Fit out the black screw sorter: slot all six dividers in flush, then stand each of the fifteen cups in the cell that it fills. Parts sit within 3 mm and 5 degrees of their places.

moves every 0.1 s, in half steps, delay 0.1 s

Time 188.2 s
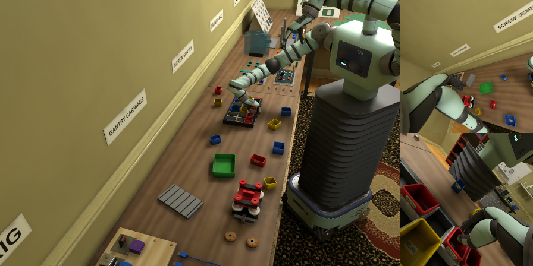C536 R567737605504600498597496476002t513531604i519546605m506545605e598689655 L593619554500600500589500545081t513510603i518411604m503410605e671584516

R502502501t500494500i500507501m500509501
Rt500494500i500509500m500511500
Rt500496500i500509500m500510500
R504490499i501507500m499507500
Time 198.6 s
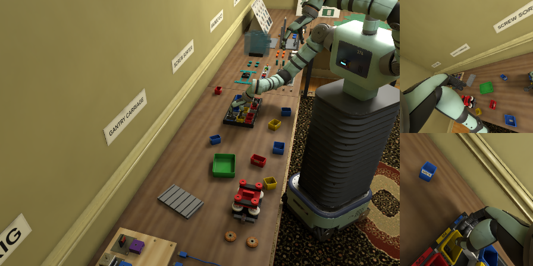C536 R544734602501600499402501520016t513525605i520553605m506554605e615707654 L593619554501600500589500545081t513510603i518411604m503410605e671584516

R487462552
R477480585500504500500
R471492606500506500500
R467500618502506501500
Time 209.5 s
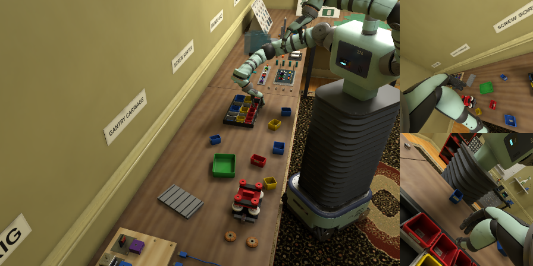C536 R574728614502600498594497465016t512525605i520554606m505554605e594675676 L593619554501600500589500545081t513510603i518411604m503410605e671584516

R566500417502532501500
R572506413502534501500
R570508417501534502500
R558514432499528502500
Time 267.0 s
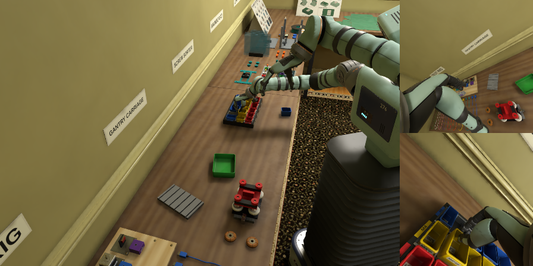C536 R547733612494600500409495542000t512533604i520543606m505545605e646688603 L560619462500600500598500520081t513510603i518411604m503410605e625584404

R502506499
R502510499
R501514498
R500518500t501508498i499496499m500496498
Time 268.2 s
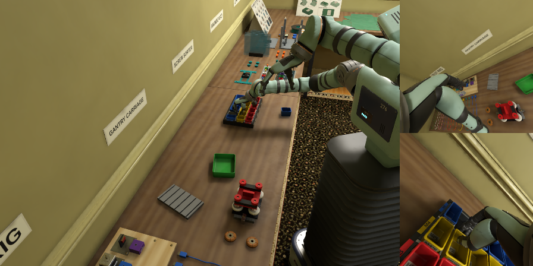C536 R547737612494600500409495542009t512528604i520548607m505551605e645690601 L560619462500600500598500520081t513510603i518411604m503410605e625584404

R501500498i500504499e497522482
Re496546465
Re492550458
Re491544460
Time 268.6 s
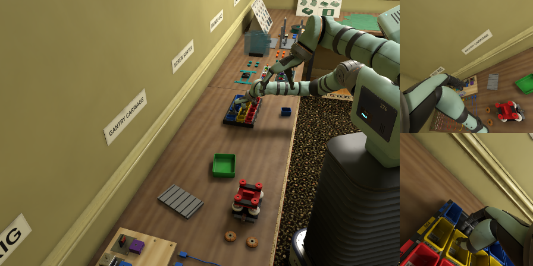C536 R547737612494600499409495542016t513525604i519553605m505554605e645695597 L560619462500600500598500520081t513510603i518411604m503410605e625584404

hold
hold
hold
R502488499
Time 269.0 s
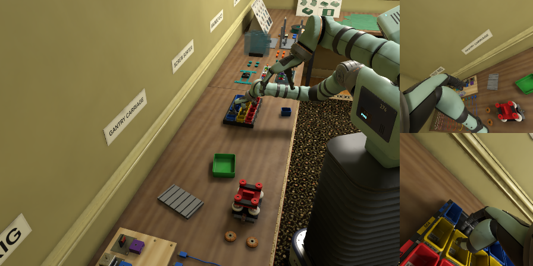C536 R547737612494600499409495542016t513525604i519554605m505554605e644701592 L560619462500600500598500520081t513510603i518411604m503410605e625584404

R504474499
R513458500
R525448501501496498500
R553462505501490498500
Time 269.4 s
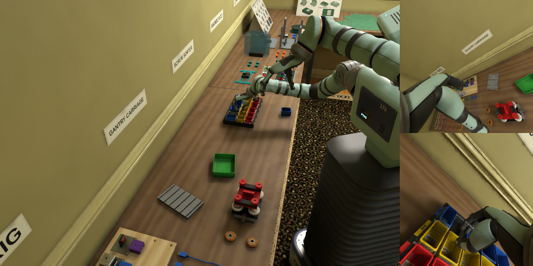C536 R549730612494600500409495542016t513525604i519554605m505554605e645699594 L560619462500600500598500520081t513510603i518411604m503410605e625584404

R580480511501488498500e573486515
R604492514501484498500e595484509
R619500514501480496500e611476506
R625504516501480496500e613470500
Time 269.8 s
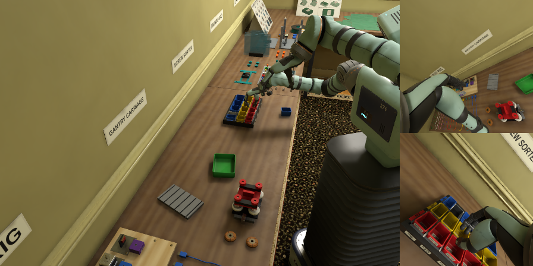C536 R568726615496600500405496532016t513525604i519554605m505554605e661695597 L560619462500600500598500520081t513510603i518411604m503410605e625584404

R625504516499480496500e611468491
R620506517499480496500
R614506517501482496500
R600512513501484496500
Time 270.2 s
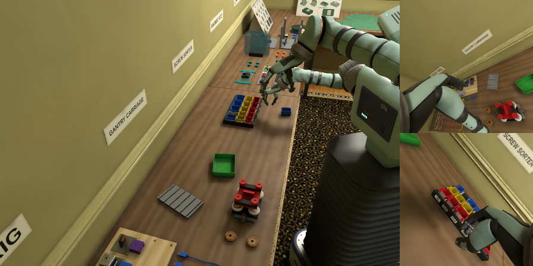C536 R594727618498600500401498517016t513525604i519554605m505554605e685689595 L560619462500600500598500520081t513510603i518411604m503410605e625584404

R583520510499488498500
R550524506499494498500e529498479
R522522502501496498500
R506514500
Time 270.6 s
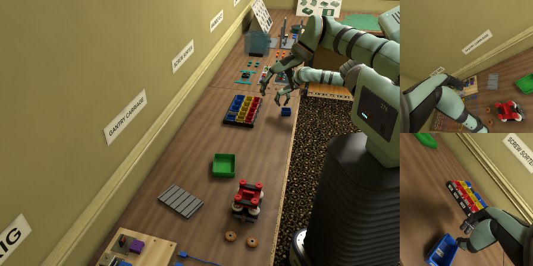C536 R609730620500600500400500509016t513525604i519554605m505554605e698685590 L560619462500600500598500520081t513510603i518411604m503410605e624584404

hold
hold
hold
R502508499
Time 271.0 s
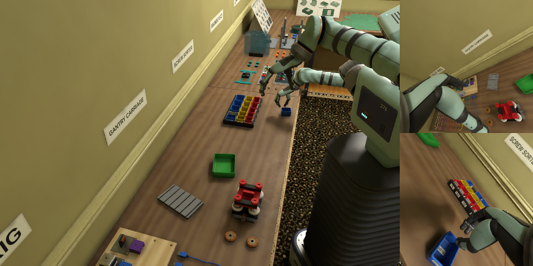C536 R609731620500600500400500509016t513525604i519554605m505554605e698686589 L560619462500600500598500520081t513510603i518411604m503410605e624584404

R502516499500502500500
R502524499
R502528499500502500500t500501500i501498500m500497500
R501526498t500504500i501495500m500495500
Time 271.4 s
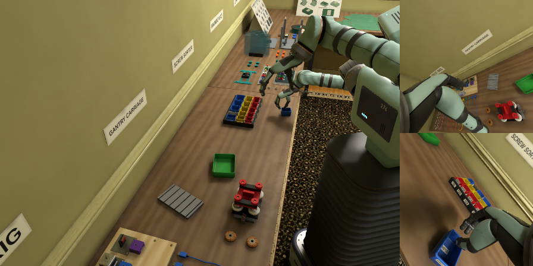C536 R609735620500600500400500510016t513525604i519554605m505554605e697687588 L560619462500600500598500520081t513510603i518411604m503410605e624584404

R503520497i500495500
R502510499i500495500m500495500
Rt500503500i500495500m500495500
R502500499t500503501i500495500m500495500
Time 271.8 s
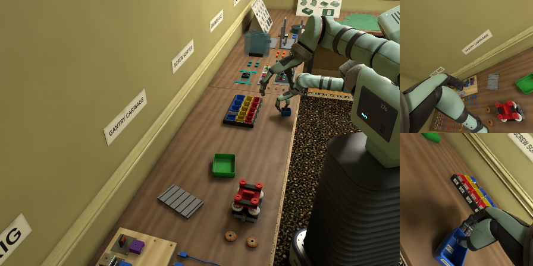C536 R609739620500600500400500510007t513529604i520548605m505548605e697690587 L560619462500600500598500520081t513510603i518411604m503410605e624584404

Rt500503501i500494500m500495500
Rt500504500
Rt500502499i499498499m500499499
Rt501507497i499497498m500498498
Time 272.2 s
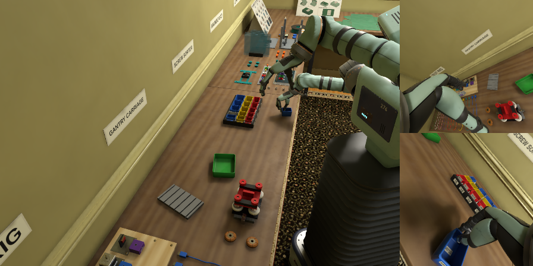C536 R609739620500600500400500510000t513531605i521544606m505544606e697690587 L560619462500600500598500520081t513510603i518411604m503410605e625584404

R502498499t501511496i498496498m500496497
R501486498t502513495m500495497
R501472498
R500452500t502512496
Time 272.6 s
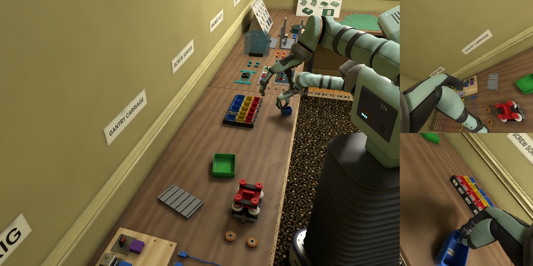C536 R609736620500600500400500510000t512531604i519541605m506543605e697689587 L560619462500600500598500520081t513510603i518411604m503410605e624584404

R494436498m499496498e503468524
R470442497499504502500
R439458495499506502500
R408476494500508500500
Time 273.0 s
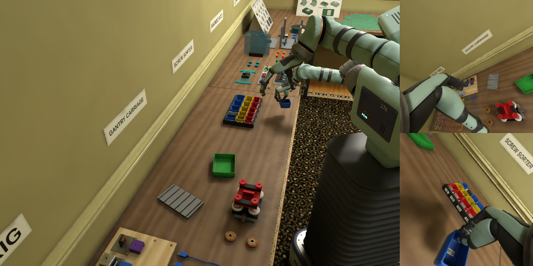C536 R604724620500600500401500512000t512531604i519541605m505543605e697683592 L560619462500600500598500520081t513510603i518411604m503410605e624584404

R385492493500510500500e401510546
R373498494500512500500e383518536
R367498492500512500500e375516528
R369498491501512502500e373512519
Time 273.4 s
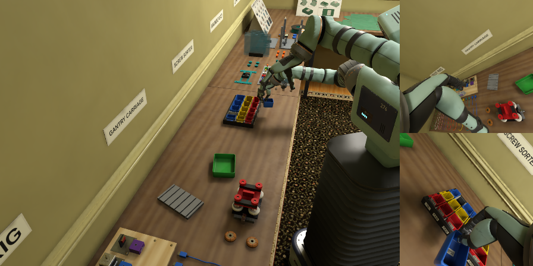C536 R578722619501600499402501520000t512531604i519541605m505543605e676685602 L560619462500600499598500520081t513510603i518411604m503410605e625584404

R376498490501512502500e377508508
R378498491501510502500e376504497
R379500492501510502500e377502487
R396506492501508502500e392504479
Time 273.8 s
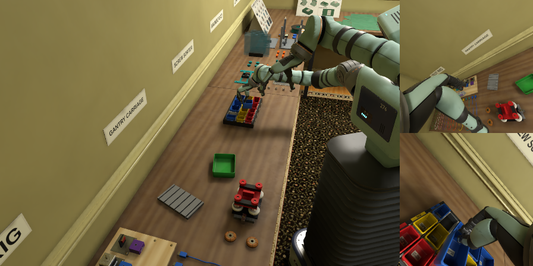C536 R550722618500600500404500528000t512531604i519541605m505543605e648686604 L560619462500600500598500520081t513510603i518411604m503410605e625584404

R419514493502506501500
R454520495500504500500
R482520497499502502500
R497514497
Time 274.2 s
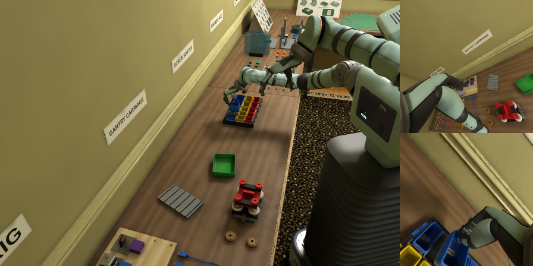C536 R534725617501600499405501532000t512531604i519541605m505543605e630687599 L560619462500600500598500520081t513510603i518411604m503410605e625584404

hold
R502502499502500501500
hold
hold
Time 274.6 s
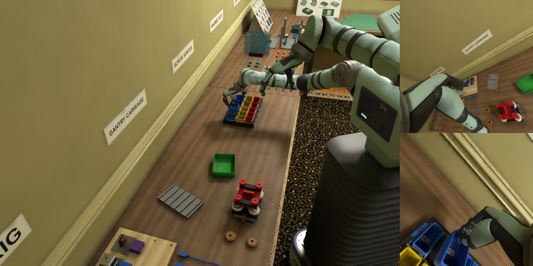C536 R534726617500600500405500532000t512531604i519541605m505543605e629688599 L560619462500600500598500520081t513510603i518411604m503410605e625584404

R501502498496508499500
R498504499494514498500
R498506499494516498500
R498508499495516496500
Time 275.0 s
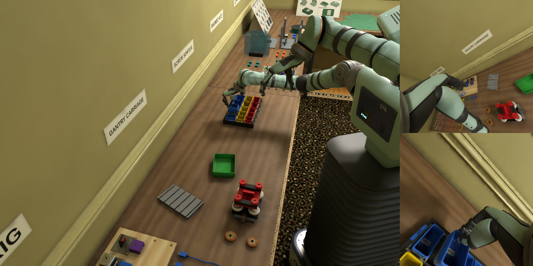C536 R533727617501600497408502539000t512531604i519541605m505543605e628688598 L560619462500600500598500520081t513510603i518411604m503410605e625584404

R501512498497510497500
R502518499
R502518499
R502514499
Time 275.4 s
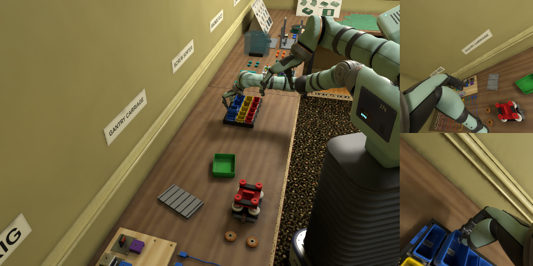C536 R533730617502600495410504544000t512531604i519541605m505543605e626689597 L560619462500600500598500520081t513510603i518411604m503410605e625584404

R502512499
R502510499
R502506499
hold
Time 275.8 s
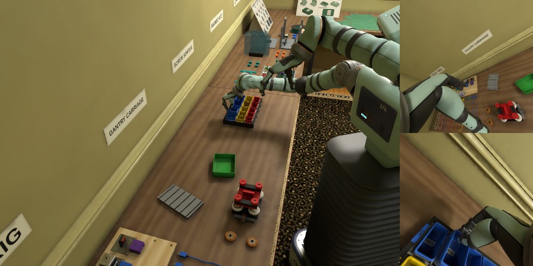C536 R533733617502600495410504544000t512531604i519542605m505543605e626690596 L560619462500600500598500520081t513510603i518411604m503410605e625584404

hold
R502504499
R502508499
R501514498
R501518498t502509497i501500500m500497499
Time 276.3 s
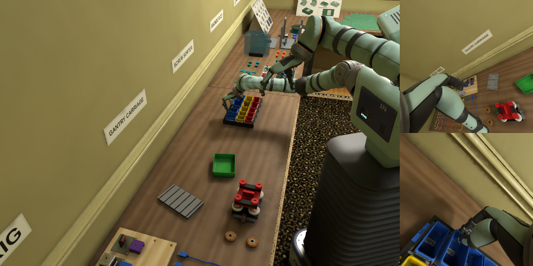C536 R533734617502600495410504544000t512531604i519542605m505544605e626690596 L560619462500600500598500520081t513510603i518411604m503410605e625584404

R502516499t501503499i500499500m500499500
R502510499t500499500i500501500m500501500
Rt500499500
R502502499t500498500i500502501m500502500
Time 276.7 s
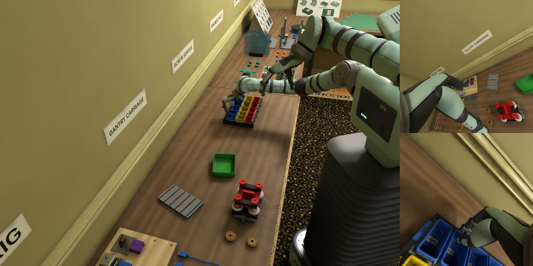C536 R533737617502600495410504544000t512530604i520542606m505544605e626691595 L560619462500600500598500520081t513510603i518411604m503410605e625584404

Rt500498500i500503501m500503500
Rt500495500i499507501m500507500
Rt500494500i500513500m500508500
Rt501497500i500515499
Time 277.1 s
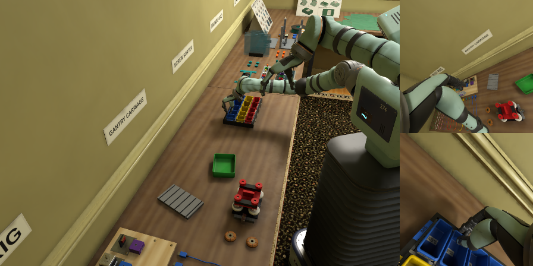C536 R533737617502600495410504544006t512527605i519544606m505548605e626691595 L560619462500600500598500520081t513510603i518411604m503410605e625584404

R502492499t501500500i501515499
R502476499i501505499
R502456499i501498500
R507438498i500495501
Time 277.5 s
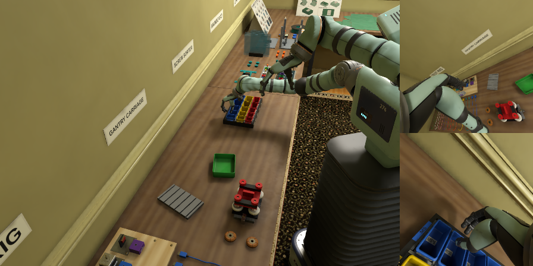C536 R533735617502600495410504544019t513525605i520559605m505553605e626691595 L560619462500600500598500520081t513510603i518411604m503410605e625584404

R523424499502500501500
R542418500504500501500
R558420500504500501500
R569426499506500502500
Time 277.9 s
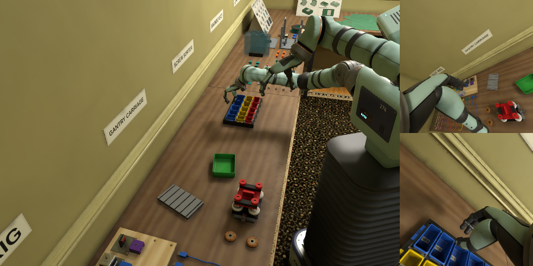C536 R538719617501600497410503544016t513525605i520554606m505554605e631686601 L560619462500600500598500520081t513510603i518411604m503410605e625584404

R561442499
R544460498502500501500
R526478497
hold
